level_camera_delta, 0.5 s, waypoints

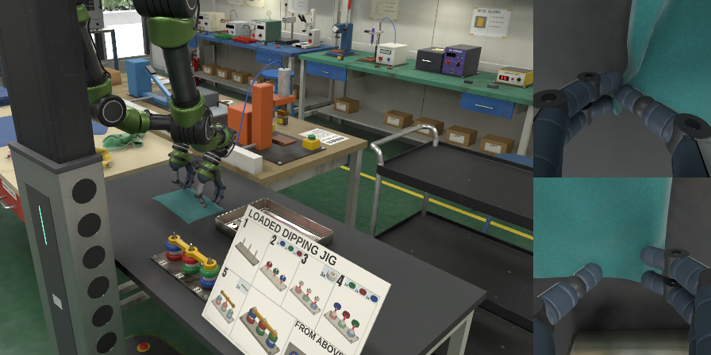R -183 774 1527, 1 100 1, 67 -2 74, 32, tips 0 -26 145, 12 23 147, -12 23 147. L -297 785 1685, 10 99 12, -61 16 -78, 0, tips 0 4 144, 12 -8 147, -12 -13 145. Base. Camera 814, 1 41 91, 100 -2 0

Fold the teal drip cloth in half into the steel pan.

R501501502500500501502t500503501i500506501m500507501 L500500500500500499500t500496498i500506497m500501499 B500500500
